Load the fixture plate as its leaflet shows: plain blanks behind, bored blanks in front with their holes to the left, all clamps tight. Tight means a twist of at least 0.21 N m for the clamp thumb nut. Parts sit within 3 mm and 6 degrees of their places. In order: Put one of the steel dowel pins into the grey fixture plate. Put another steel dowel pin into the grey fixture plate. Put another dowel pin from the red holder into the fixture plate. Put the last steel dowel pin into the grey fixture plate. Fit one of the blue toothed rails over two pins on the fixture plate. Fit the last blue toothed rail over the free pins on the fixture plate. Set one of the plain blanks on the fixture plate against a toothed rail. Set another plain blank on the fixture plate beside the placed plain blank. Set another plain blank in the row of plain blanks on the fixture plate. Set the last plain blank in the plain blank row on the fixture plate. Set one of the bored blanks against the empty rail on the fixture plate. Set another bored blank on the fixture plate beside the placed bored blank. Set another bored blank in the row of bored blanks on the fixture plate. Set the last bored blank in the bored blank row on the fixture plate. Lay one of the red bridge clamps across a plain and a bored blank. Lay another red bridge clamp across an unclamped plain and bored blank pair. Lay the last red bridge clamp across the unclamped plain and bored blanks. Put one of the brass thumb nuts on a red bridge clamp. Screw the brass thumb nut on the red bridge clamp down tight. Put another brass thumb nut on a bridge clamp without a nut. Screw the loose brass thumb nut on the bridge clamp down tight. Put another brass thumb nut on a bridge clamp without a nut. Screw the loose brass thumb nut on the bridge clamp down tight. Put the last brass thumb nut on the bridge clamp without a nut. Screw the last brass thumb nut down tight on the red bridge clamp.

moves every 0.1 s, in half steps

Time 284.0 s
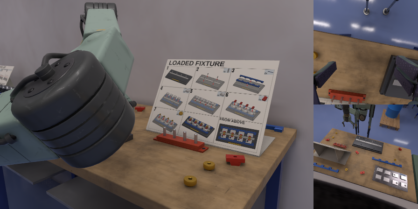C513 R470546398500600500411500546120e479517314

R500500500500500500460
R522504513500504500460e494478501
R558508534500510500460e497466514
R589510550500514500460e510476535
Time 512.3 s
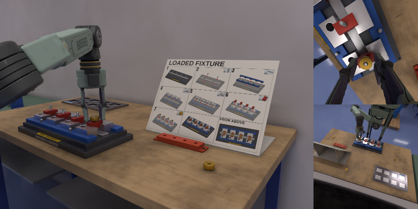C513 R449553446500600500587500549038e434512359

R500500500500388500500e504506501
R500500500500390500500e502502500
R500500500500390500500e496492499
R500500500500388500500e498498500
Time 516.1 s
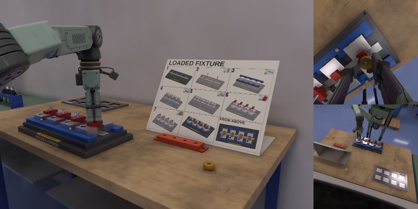C513 R449553446500600500513500401029e429504359

R500498500500612500500e505506503
R500500502500614500500e500498500
R500500500500612500500e498494501
R500500502500610500500e502502500
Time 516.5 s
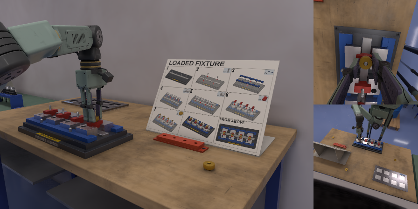C513 R449553446500600500437500422029e429504359

R500500500500614500500e498498500
R500500500500604500500e498498500
R500500502500572500500
R500500502500532500500e498498500
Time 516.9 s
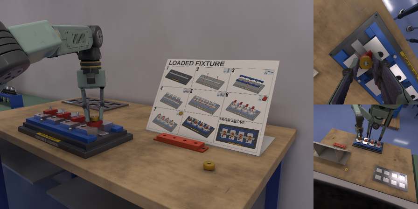C513 R449553446500600500402500478029e429503359

hold
hold
hold
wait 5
R500500502500500500515
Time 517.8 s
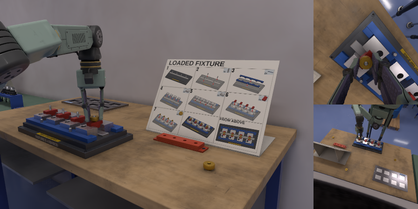C513 R449553446500600500401500486028e429503359

R500500502500500500510
hold
hold
hold
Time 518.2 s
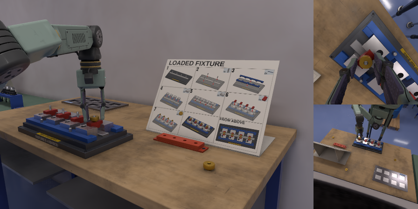C513 R449553446500600500401500486038e429503359

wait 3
R500500498
R500502498
hold
hold
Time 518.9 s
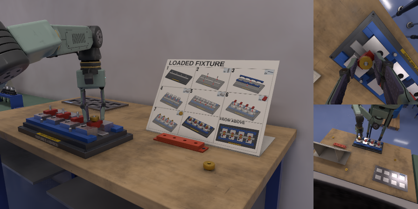C513 R449554446500600500401500486038e429503359

hold
R500494500
R500486500
R507466496500496500500e504502501
R519450490500490500510e508510500
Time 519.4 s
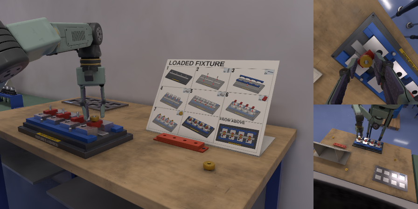C513 R450550446500600500401500485038e429503359

R547468474500478500500e510524494
R576496456500464500500e507536487
R600514441500454500500e498526483
R610518435500448500500e501526488
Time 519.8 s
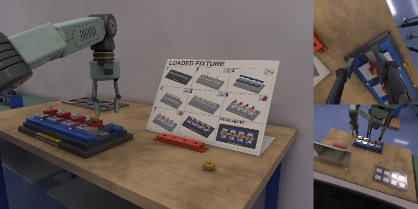C513 R464547438500600500407500462048e430509357

R614520432498446500500e499512494
R614524434499446498500e506510501
R616522433499446498500e515520506
R616522435500446498500e520514513
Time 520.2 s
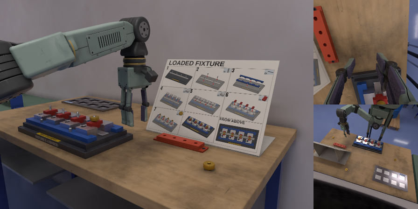C513 R488551423499600500429499429048e432513357

R616522433500444498500e522502521
R616520433499444496500
R616522433499446496500
R613524436499448498500
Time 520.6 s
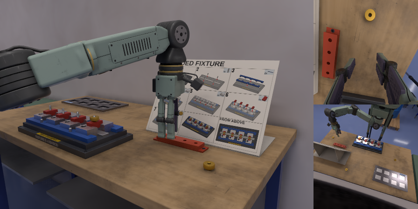C513 R509555411499600501458500409048e438516363

R609524437499448498500
R597526445499454496500
R566542462499468496500
R538554480499482498500
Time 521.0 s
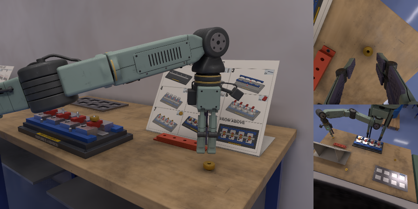C513 R532562398499600501493501400048e447520374

R516538491499492498500
R507514497
hold
hold
